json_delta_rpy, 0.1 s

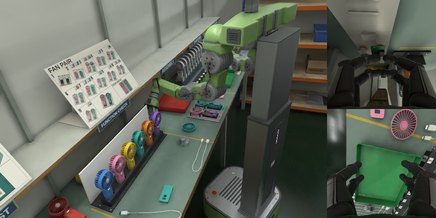R 487 -432 118, 0 0 -100, 81 58 0, 90, tips 19 -53 147, 18 54 146, -18 53 146, -18 -53 147. L 525 335 55, -18 66 -73, -96 -27 0, 4, tips 18 10 131, 18 -10 130, -18 -6 130, -18 6 130. Base. Camera -545 1110 913, 65 -56 -51, -70 -71 -10

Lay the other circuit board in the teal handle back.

{"left": {"position": {"x": 1.4, "y": -20.7, "z": 0.7}, "rotation": {"roll": 0.4, "pitch": 0.0, "yaw": -8.5}, "grip": 0.00, "thumb": {"thumb_x": 0.0, "thumb_y": -1.0, "thumb_z": 0.0}}}
